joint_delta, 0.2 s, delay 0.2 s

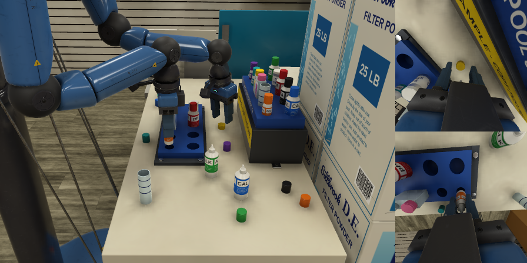R joints -29 -11 112 0 -101 33, 331 -78 86, 0 0 -100, -7 -100 0, 24. L joints -23 17 71 -7 -84 57, 526 52 45, 12 8 -99, 55 -84 0, 44. Torso joints 845. Base. Camera 235 -916 566, 18 85 -50, 98 -20 1

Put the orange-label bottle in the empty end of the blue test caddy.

R502500455500547498476 L497507443494552511500 B500500500
